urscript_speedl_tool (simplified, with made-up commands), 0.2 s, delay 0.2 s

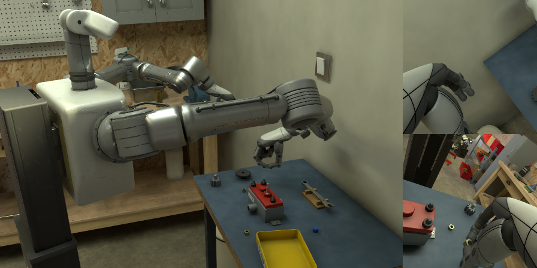R 203 605 1193, -7 100 1, -97 -7 22, 0, tips 18 39 122, 20 63 124, 7 48 68, -11 47 60. L 69 510 1416, 0 100 0, -96 0 -26, 67, tips 12 -9 134, 26 -92 136, 6 -93 136, -11 -44 71. Base. Camera 692, -1 37 93, 100 4 0

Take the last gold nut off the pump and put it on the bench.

right: speedl(in_tool([-0.003, -0.010, 0.144, 0.00, 0.00, 0.00]), a=5)
right: rq_move(255)
right: set_thumb([0.000, 0.000, 0.000])
right: set_index([0.000, 0.000, 0.000])
right: set_middle([0.000, 0.000, 0.000])
right: set_ring([0.000, 0.000, 0.000])
left: speedl(in_tool([0.000, 0.000, 0.000, 0.00, 0.00, 0.00]), a=5)
left: rq_move(91)
left: set_thumb([0.000, 0.000, 0.000])
left: set_index([0.000, 0.000, 0.000])
left: set_middle([0.000, 0.000, 0.000])
left: set_ring([0.000, 0.000, 0.000])
set_base([0.000, 0.000, 0.00])
